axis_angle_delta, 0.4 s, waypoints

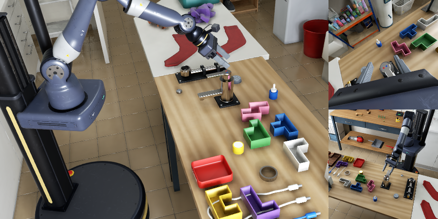R 699 172 1002, 70 4 -71, 5 -100 0, 62. Camera 778 -1106 1750, -22 77 -60, 98 19 -10

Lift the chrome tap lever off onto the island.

position: 0.1 0.1 -0.4; rotation: -0.58 0.73 0.36 0.1
